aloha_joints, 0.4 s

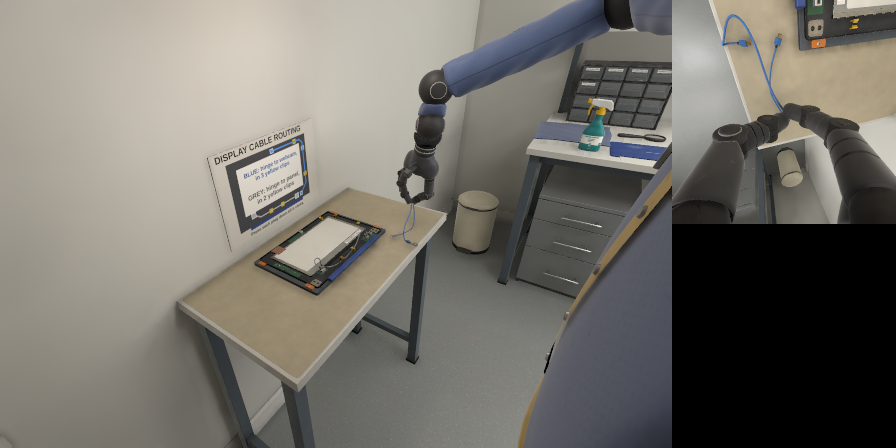R joints 98 67 -122 106 -61 -17 130, 705 -555 932, 20 -13 -97, 98 -4 21, 17, tips 0 -5 175, 15 8 176, -15 61 178. Torso joints 842. Base. Camera 164 330 1468, 61 -59 -52, -72 -70 -5
[1.719, 1.163, -2.135, 1.850, -1.059, -0.297, 2.268, 0.11, 0.000, -0.005, 0.175, 0.015, 0.008, 0.176, -0.015, 0.061, 0.178, 0.842, 0.000, 0.000, 0.000]

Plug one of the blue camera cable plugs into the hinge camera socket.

[1.650, 1.085, -2.153, 1.771, -0.965, -0.322, 2.260, 0.10, 0.000, -0.004, 0.175, 0.015, 0.007, 0.175, -0.015, 0.061, 0.178, 0.844, 0.000, 0.000, 0.000]
